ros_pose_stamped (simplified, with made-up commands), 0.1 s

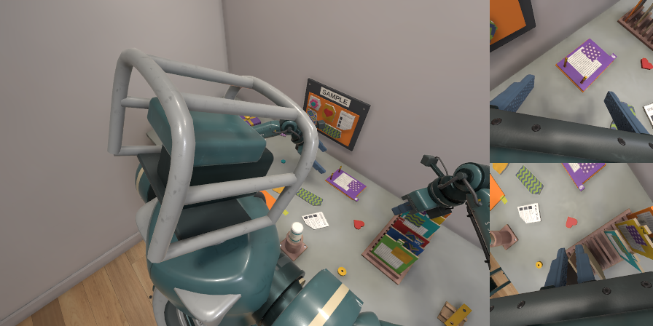R 483 -208 183, 0 33 -94, 91 -39 -14, 15. L 578 98 84, 39 -58 -71, -83 -56 0, 110. Base. Camera -54 -208 774, 42 53 -73, 75 -66 -4
right_pose: {position: {x: 0.4833, y: -0.2085, z: 0.1830}, orientation: {x: -0.828, y: -0.535, z: -0.092, w: 0.143}}
right_gripper: {position: 0.0145}
left_pose: {position: {x: 0.5779, y: 0.0981, z: 0.0836}, orientation: {x: 0.818, y: -0.434, z: 0.334, w: 0.178}}
left_gripper: {position: 0.1100}
base: {forward: 0.0000, left: 0.0000, turn_left: 0.000}

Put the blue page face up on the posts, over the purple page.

right_pose: {position: {x: 0.4692, y: -0.2310, z: 0.1835}, orientation: {x: -0.785, y: -0.599, z: -0.083, w: 0.134}}
left_pose: {position: {x: 0.5779, y: 0.0981, z: 0.0836}, orientation: {x: 0.818, y: -0.434, z: 0.334, w: 0.177}}
